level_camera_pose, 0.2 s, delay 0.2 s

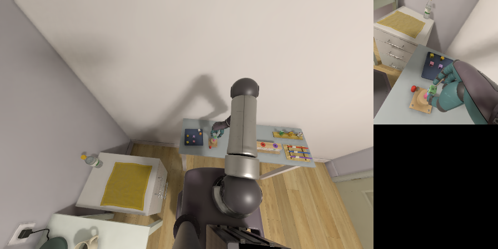R 211 878 434, -5 97 -25, -98 0 21, 14, tips 15 26 125, 15 68 126, 7 44 68, -9 41 61, -22 40 55. Base. Head 5 59. Camera 997, 0 85 52, 100 0 0
R553720358495597475402500521014t500500500i500500500m500500500r500500500l500500500 B500500500 E500500

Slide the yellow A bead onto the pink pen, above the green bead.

R553715359495597475402500521015t500499500m499500504r500500504l500500503
